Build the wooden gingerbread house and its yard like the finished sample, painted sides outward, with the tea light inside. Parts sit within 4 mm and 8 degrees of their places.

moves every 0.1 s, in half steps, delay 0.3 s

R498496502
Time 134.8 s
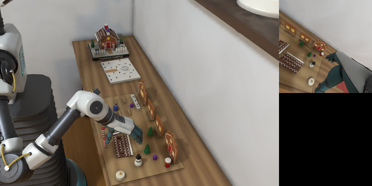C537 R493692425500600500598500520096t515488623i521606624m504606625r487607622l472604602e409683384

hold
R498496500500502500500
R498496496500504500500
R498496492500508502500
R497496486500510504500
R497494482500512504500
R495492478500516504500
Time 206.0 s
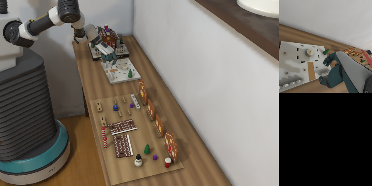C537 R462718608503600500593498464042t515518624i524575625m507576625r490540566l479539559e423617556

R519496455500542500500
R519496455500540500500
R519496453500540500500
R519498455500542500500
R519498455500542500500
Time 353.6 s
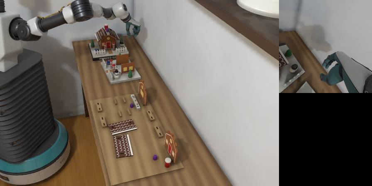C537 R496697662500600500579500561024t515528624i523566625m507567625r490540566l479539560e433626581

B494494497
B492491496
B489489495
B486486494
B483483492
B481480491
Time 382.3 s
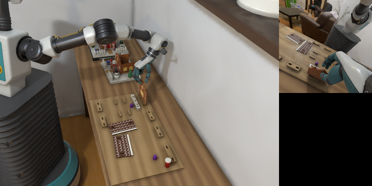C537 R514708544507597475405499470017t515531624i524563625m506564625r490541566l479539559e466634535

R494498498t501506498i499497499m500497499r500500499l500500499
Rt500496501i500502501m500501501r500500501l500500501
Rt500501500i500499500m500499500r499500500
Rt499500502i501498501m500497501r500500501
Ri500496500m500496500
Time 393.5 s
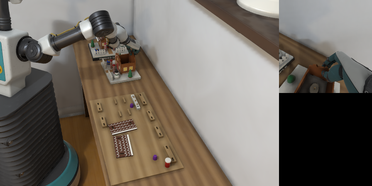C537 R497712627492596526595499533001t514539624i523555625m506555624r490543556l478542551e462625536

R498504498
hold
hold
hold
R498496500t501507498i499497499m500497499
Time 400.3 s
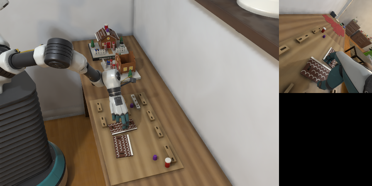C537 R489730489501600500536500407068t515505624i523588625m506588625r490541566l479539559e429628473

R496500500
R496506500
R498512500
R498516502
R498518502
R498516500
R498510500
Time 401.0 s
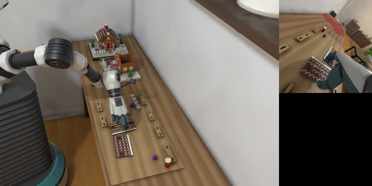C537 R489732489500600500536500407068t515505624i523588625m506588625r490541566l479539559e430629474

R498504500
hold
Ri500501500
Rt500501500i500499500m500495500
hold
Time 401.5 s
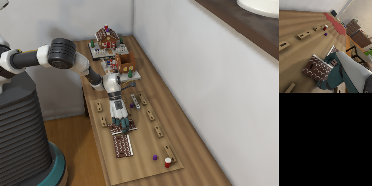C537 R489736489500600500536500407068t515505624i523588625m506588625r490541566l479539559e431631477

Rt500502500m500500501
Rt501507500i500496500m500498500r500500499l500500499
Rt501508500r500500497l500500498
Rt500509500i500495500m500496499l501500497
R496496500t500509499i500495500m500494499r500500497
Rt500509499i500494500m500494499r500500497l501501498
Rt500510499m500493499r500500497l500500498
R498496500t500511499i500494500r500500497l500500498
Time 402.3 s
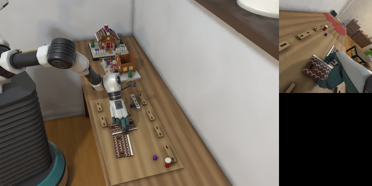C537 R489735489501600500536500407059t515511624i523584625m506585625r490541563l479539557e431630477

Rt501513499m500492499l500500498
Ri500494500r500501498l500501498
hold
hold
R498492502t501514499r500501498l500501498
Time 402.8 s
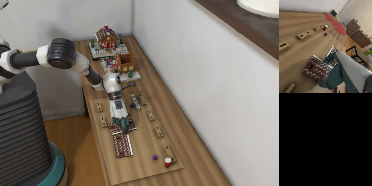C537 R489735489500600500536500407057t515511624i524582625m506585625r490541558l479540553e431630476

R498488502
R496476500
R496466500r499501499
R496452504504502502500
R496442508510506505500
R493434514516510505500
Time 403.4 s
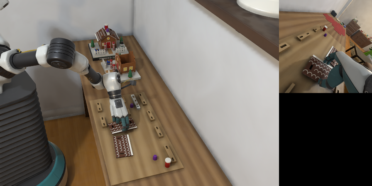C537 R489733489500600500536500407057t515512624i524582625m507585625r490542556l478541551e431630476

R493434520520514507500
R493434524526516507500
R492434528530518508500
R490436528530518508500
R490438528530518508500
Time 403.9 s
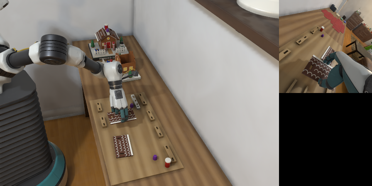C537 R488719493497599512529512405057t515512624i524582625m507585625r490543556l478542551e426624471

R491442526528516506500
R491450522524514505500
R491464514518510503500
R493474510512508503500
hold
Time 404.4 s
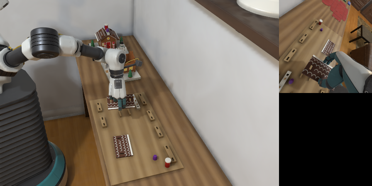C537 R486704500495593537513537408057t515512624i524582625m507585625r490543556l478542551e420616469

R498492502
hold
hold
hold
B502501503
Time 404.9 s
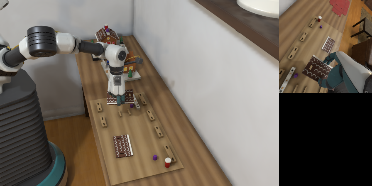C537 R486700502495590543508544410057t515512624i524582625m507585625r490543556l478542551e418614468

B509505511
B519511523
B529517535
B536521544
B541524551
B543526554
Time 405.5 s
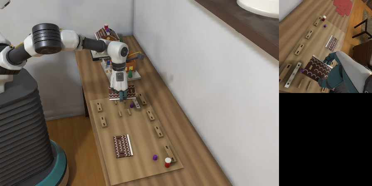C537 R488700514493590544513544411057t515512624i524582625m507585625r490543556l478542551e421614475

B543527554
B540525551
B536522546
B529517536
B520511524
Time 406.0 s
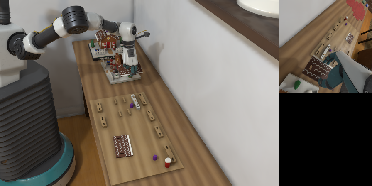C537 R497701572485590541529543415057t515512624i524582625m507585625r490543556l478542551e437614518

B509505512
hold
hold
hold
hold
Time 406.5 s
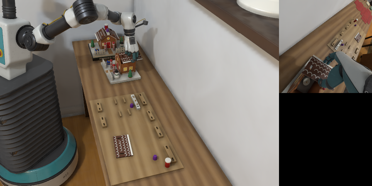C537 R496701601481590539537543418057t515512624i524582625m507585625r490543556l478542551e443615545

hold
hold
hold
hold
hold
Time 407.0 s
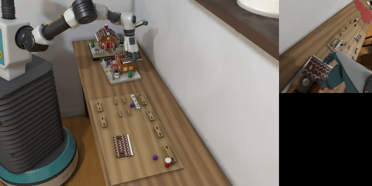C537 R496701600481590539537543418057t515512624i524582625m507585625r490543556l478542551e443614546

hold
R494498506504502500500
R489502509508504502500
R485510517512506505500
R483516523516508507500
R482524527516510507500
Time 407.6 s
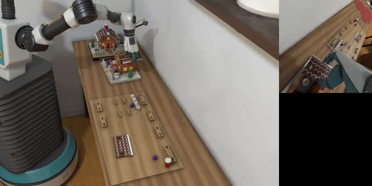C537 R496701601482590540537544418057t515512624i524582625m507585625r490543556l478542551e443614546

R483528523514508505500
R487526517510504503500
R491520512
R494514508
R494506506
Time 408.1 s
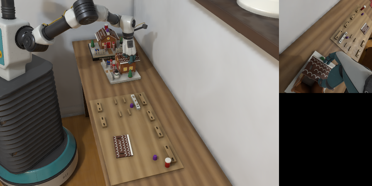C537 R492707607480583552529556422057t515512624i524582625m507585625r490543556l478542551e444616547

R496500502
hold
hold
hold
hold
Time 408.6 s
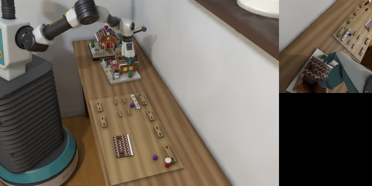C537 R491710609480582553528557423057t515512624i524582625m507585625r490543556l478542551e445616549

hold
R496496498500502500500
hold
R496498500500502500500
R498498500500502500500
R498498500
R496500502
R496500502
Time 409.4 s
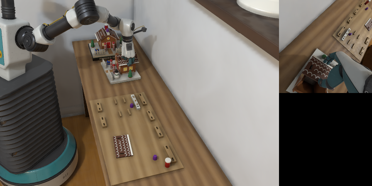C537 R491710609481582553527557422057t515512624i524582625m507585625r490543556l478542551e445616549

R496502502
R496502502
R496502504
R496504504
R496504506
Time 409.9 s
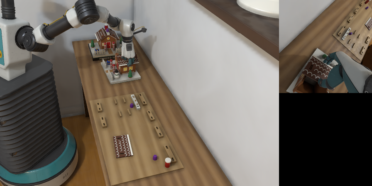C537 R491711609481582554527557422057t515512624i524582625m507585625r490543556l478542551e445616550

R494504504
hold
R496496498
hold
hold
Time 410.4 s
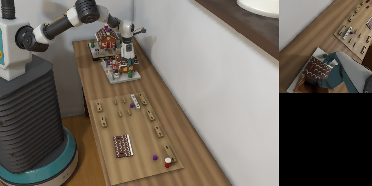C537 R491713611481582554527557422057t514512624i524582625m507585625r490543556l478542551e445615553

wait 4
Rt501511499i499495499m500493499r500500501l500500501
Rt501504500i499500500m500497500r500499504
Rt501497500i500504500m500501500r500498509l501498505
Rt500495500i500505500m500502500r500498507l501498507
Rt500494500m500503500
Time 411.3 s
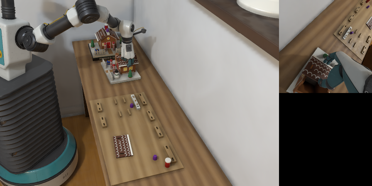C537 R491713611481582554527557422057t514512624i524582625m507585625r490542557l478542551e445616552

Rr500500502l500499504
Rt500499500m500501500l500500502
Rt500499500i500502500m500501500
R498492498
R498488494
R500478492500496500500
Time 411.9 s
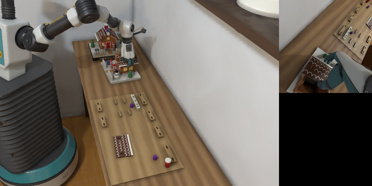C537 R491713611481582554527557422066t515506624i524587625m507587625r490540566l478539560e445616552

R500472492498490498500
R500466498494480496500
R498462506492472494500
R497462514490468491500
R495466518491464489500
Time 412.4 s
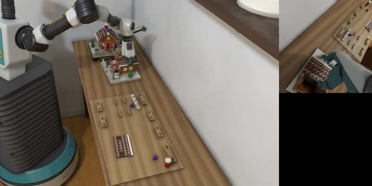C537 R491708609478583551533555423068t515505624i524588625m507588625r490540566l478539560e444614551

R493470520491462489500
R493470522491460489500
R493470522493460488500
R493468522493460488500
R491468522495462488500
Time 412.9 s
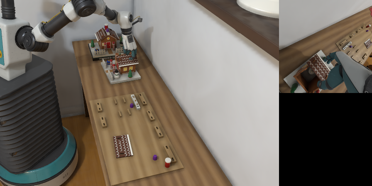C537 R491701613472588538557547432068t515505624i524588625m507588625r490540566l478539560e440609556

R493470522495462486500
R491476522497462486500
R491480520497460486500
R491486522497460486500
R491490522499462486500
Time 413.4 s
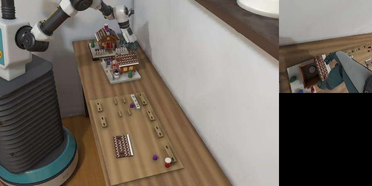C537 R490695618472593522581535453068t515505624i524588625m507588625r490540566l478539560e436604561

R491494522501462486500
R491496520501462486500
R491496520501462486500
R491496520503462484500
R491496520505460484500
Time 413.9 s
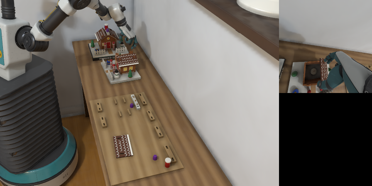C537 R488693623478597511596523486068t515505624i524588625m507588625r490540566l478539560e434602559

R491496518505460486500
R491496518505464488500
R491496516505468488500
R491496512505476490500
R494496508504482494500
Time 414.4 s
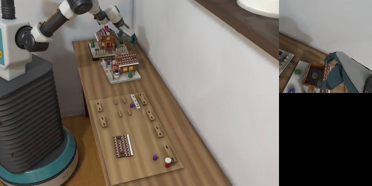C537 R487693627486599508598512516068t515505624i524588625m507588625r490540566l478539560e437605553

hold
hold
hold
hold
B498497495
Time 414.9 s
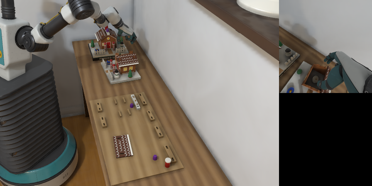C537 R486693630491599509594506532068t515505624i524588625m507588625r490540566l478539560e439609547

B495491488
B492485479
B489480471
B486475464
B482470457
R496496500 B480467452
